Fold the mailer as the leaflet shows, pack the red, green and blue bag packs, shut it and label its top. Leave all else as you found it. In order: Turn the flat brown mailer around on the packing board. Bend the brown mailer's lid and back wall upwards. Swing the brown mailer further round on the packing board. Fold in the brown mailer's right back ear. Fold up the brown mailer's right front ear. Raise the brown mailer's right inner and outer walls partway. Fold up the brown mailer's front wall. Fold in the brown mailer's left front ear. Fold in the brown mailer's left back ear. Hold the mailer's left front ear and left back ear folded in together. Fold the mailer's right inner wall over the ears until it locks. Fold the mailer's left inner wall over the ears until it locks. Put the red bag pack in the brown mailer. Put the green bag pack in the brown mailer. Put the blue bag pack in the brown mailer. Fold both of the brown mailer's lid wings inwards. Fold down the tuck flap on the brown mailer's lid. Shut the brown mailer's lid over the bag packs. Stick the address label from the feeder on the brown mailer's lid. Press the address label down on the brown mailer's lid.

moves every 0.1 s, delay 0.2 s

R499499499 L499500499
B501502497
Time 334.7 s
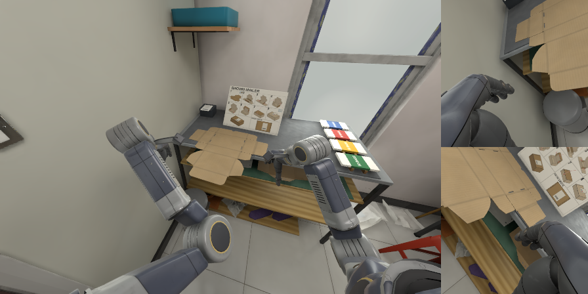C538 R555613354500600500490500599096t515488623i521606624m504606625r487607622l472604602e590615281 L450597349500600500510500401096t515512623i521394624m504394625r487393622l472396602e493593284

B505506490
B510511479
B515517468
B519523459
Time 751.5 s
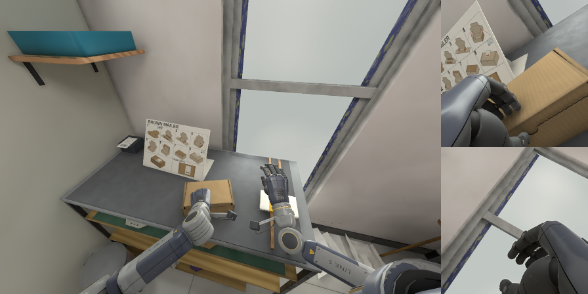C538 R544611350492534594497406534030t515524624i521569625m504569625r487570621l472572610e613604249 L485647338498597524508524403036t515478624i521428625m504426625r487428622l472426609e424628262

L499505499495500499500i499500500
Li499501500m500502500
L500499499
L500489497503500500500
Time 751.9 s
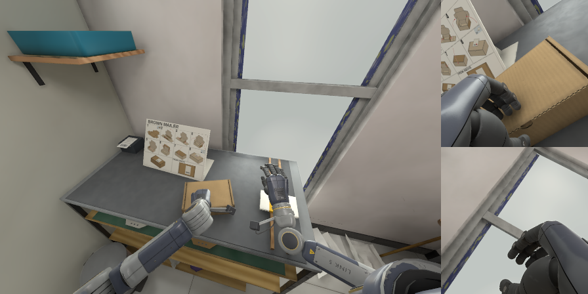C538 R544611350492534594497406534030t515524624i521569625m504569625r487570621l472572610e613604249 L486649337499599514508514401036t515479624i521427625m504427625r487427622l472425609e424627264

L499477494506500501500
L499472493507500501500m500499500
L500473493506500500500
L500483495504500500500e499497506
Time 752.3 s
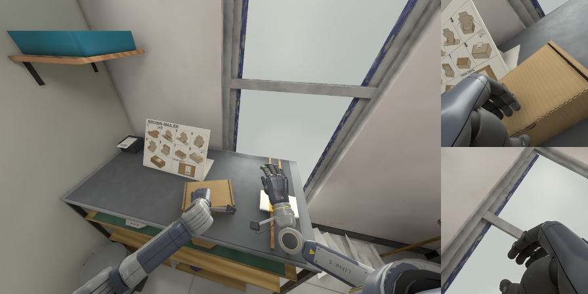C538 R544611350492534594497406534030t515524624i521569625m504569625r487570621l472572610e613604249 L486643336498598520508520402035t515479624i521428625m504429625r487427622l472425609e424627264

Le498497505
hold
hold
hold
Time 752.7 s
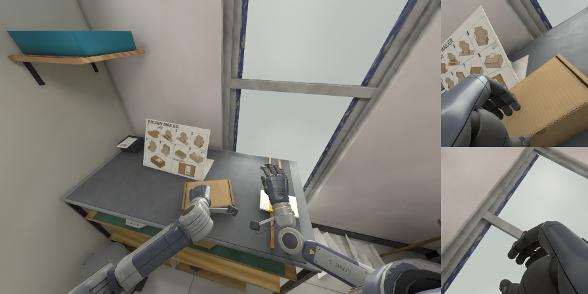C538 R544611350492534594497406534030t515524624i521569625m504569625r487570621l472572610e613604249 L486637335498597524508524403036t515479624i521428625m504428625r487427622l472425609e424626266

hold
L499499499
L498499499
hold
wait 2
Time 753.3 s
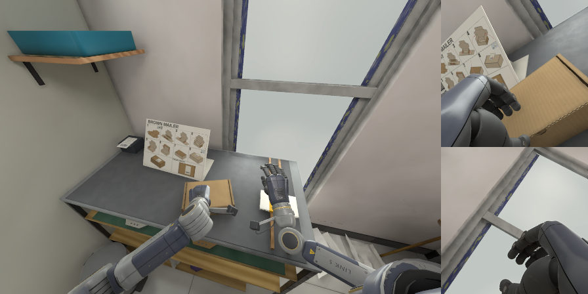C538 R544611350492534594497406534030t515524624i521569625m504569625r487570621l472572610e613604249 L485637335498597524508524403036t515479624i521428625m504428625r487427622l472425609e423626265

B501502502
B506507509
B512515519
B518523529
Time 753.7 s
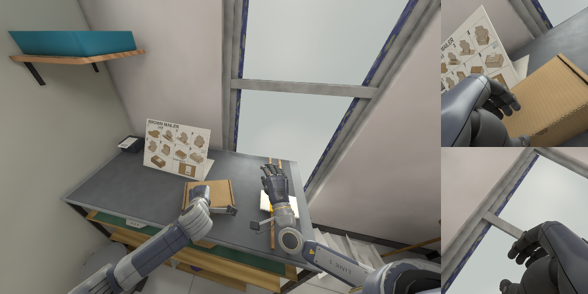C538 R544611350492534594497406534030t515524624i521569625m504569625r487570621l472572610e612604250 L485636335498597524508524403036t515479624i521428625m504428625r487427622l472425609e422626266

B523531539
B528537547
B531543554
B534548559
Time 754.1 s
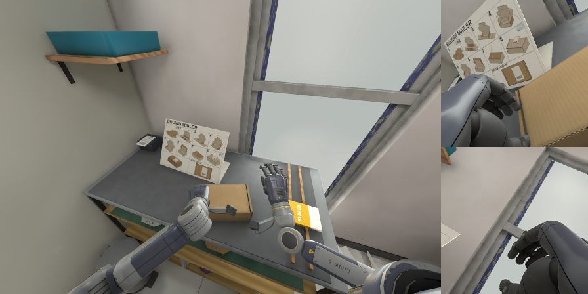C538 R544611350492534594497406534030t515524624i521569625m504569625r487570621l472572610e612604249 L485637335498597524508524403036t515479624i521428625m504428625r487427622l472425609e422626265

B537552564
B538554567
B539555568
B539555568
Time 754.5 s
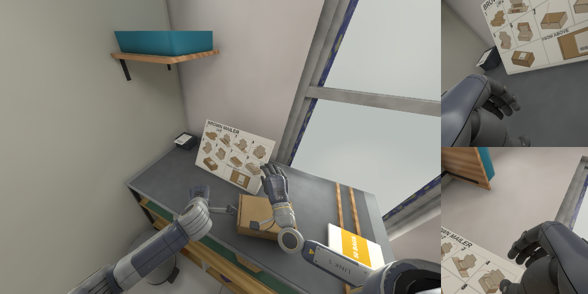C538 R544611350492534594497406534030t515524624i521569625m504569625r487570621l472572610e612604249 L485637335498597524508524403036t515479624i521428625m504428625r487427622l472425609e423626265

B538554567
B536552564
B534548559
B531542554
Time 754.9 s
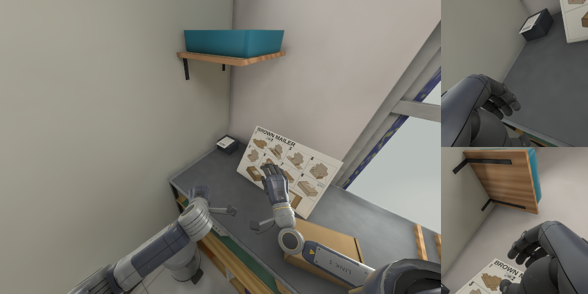C538 R545611349492535593497406534030t515524624i521569625m504569625r487570621l472572610e613604248 L486637334498597524508524403036t515479624i521428625m504428625r487427622l472425609e424626264

B527536547
B522530538
B517523529
B512515519
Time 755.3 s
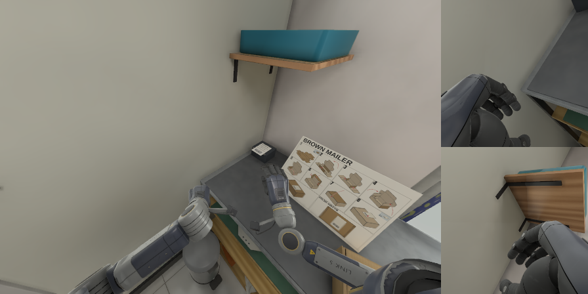C538 R545611349492535594497406534030t515524624i521569625m504569625r487570621l472572610e614604248 L486637334498597524508524403036t515479624i521428625m504428625r487427622l472425609e424626264

B506507509
hold
hold
hold
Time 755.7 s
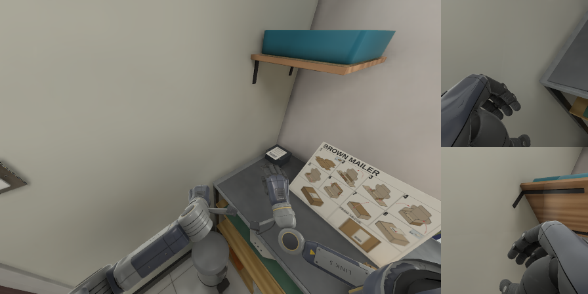C538 R545611349492534594497406534030t515524624i521569625m504569625r487570621l472572610e614604248 L486637334498597524508524403036t515479624i521428625m504428625r487427622l472425609e424626265

hold
hold
hold
hold
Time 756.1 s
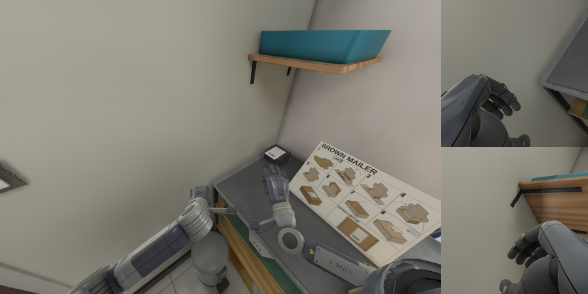C538 R544611350492534594497406534030t515524624i521569625m504569625r487570621l472572610e613604249 L485637335498597524508524403036t515479624i521428625m504428625r487427622l472425609e423626265

hold
hold
hold
Rt500498501i500503501m500501500
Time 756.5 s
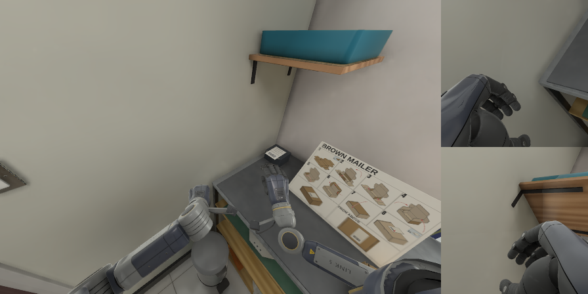C538 R544611350492534594497406534030t515524624i521569625m504569625r487570621l472572610e613604249 L485637335498597524508524403036t515479624i521428625m504428625r487427622l472425609e423626265

Rt500489502i501513502m500508501r501493497l501498499
Rt500476502i502524502m501521502r502475481l504482493
Rt500470499i502526499m502528501r502472464l507468474
Rt500475497i502522497m502528499r501480452l505471457
Ri501513497r501494466l502488460
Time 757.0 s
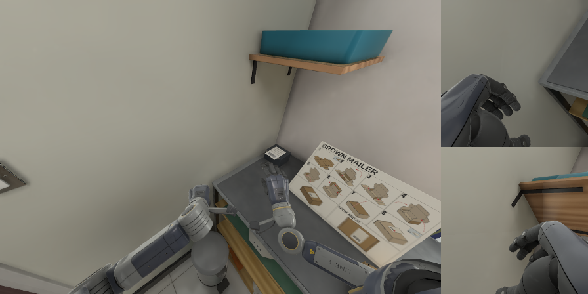C538 R544611350492534594497406534074t515502626i523593628m505589627r489546602l477551600e613604249 L485637335498597524508524403036t515479624i521428625m504428625r487427622l472425609e423626265

Rr501499486l500499480
Rm500502499r501500498l500501493
Rt500504501i500499500m500499499r500501497l500500497
R502504506499502500500t500514501i500490501m500490500
